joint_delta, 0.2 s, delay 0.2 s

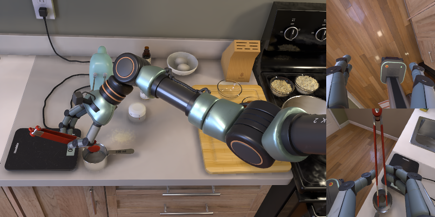R joints 33 18 55 59 -72 10, 667 -264 158, 41 59 -70, 86 -50 9, 17, tips 0 -17 145, 12 17 146, -12 18 146. L joints 24 0 78 0 -101 90, 545 237 114, 0 0 -100, 0 -100 0, 126, tips 0 75 145, 12 -74 147, -12 -74 147. Torso joints 853. Camera 262 102 832, 28 -62 -73, -88 -47 6

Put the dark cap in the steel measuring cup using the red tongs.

R497508483537512476485t500510496i500493497m500491497
